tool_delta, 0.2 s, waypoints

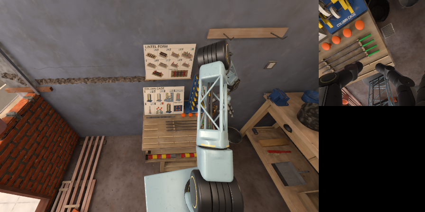R 489 817 709, -7 100 -6, 87 3 -49, 29, tips 0 -34 176, 30 125 157, 0 19 178, -30 125 157. Base. Camera 1079, 0 74 68, 100 0 0

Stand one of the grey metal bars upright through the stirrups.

R509503516504492517487t500513500i500500500m500498500r500500500 B500500500
